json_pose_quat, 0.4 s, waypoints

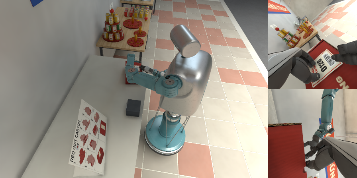R 449 -159 892, 90 -25 -34, 43 45 78, 10, tips 14 27 125, 16 61 125, 7 43 74. L 541 -141 879, 0 0 -100, -53 85 0, 29, tips 15 -24 124, 21 -67 124, 4 -69 124. Base. Camera -24 931 1912, 29 -60 -75, -88 -48 4
{"right": {"position": [0.449, -0.159, 0.892], "rotation": [0.537, 0.482, 0.663, 0.199], "gripper": 0.010, "thumb": [0.014, 0.027, 0.125], "index": [0.016, 0.061, 0.125], "middle": [0.007, 0.043, 0.074]}, "left": {"position": [0.541, -0.141, 0.879], "rotation": [0.000, -0.275, 0.961, 0.000], "gripper": 0.029, "thumb": [0.015, -0.024, 0.124], "index": [0.021, -0.067, 0.124], "middle": [0.004, -0.069, 0.124]}, "base": [0.000, 0.000, 0.000]}

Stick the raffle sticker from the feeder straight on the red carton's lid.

{"right": {"position": [0.423, -0.231, 0.922], "rotation": [0.537, 0.483, 0.662, 0.199], "gripper": 0.023, "thumb": [0.015, 0.020, 0.124], "index": [0.015, 0.072, 0.125]}, "left": {"position": [0.541, -0.140, 0.868], "rotation": [-0.001, -0.276, 0.961, 0.000], "gripper": 0.027, "thumb": [0.015, -0.026, 0.124], "index": [0.021, -0.068, 0.125], "middle": [0.004, -0.068, 0.125]}}
